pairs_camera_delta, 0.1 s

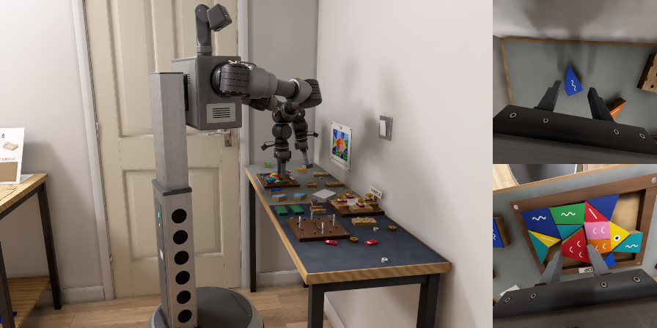R 169 48 1838, 1 97 23, -20 -22 95, 46. L 336 -17 2134, 22 95 21, -6 23 -97, 51. Base. Camera 527, -1 -97 -23

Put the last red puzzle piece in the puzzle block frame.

R: position x=-4 y=+7 z=+3 rotation rx=+0.1 ry=+0.0 rz=-0.1 grip=-5 | L: position x=+0 y=+8 z=+3 rotation rx=+0.1 ry=+0.0 rz=+0.0 | base forward=+0 left=+0 turn_left=+0.0
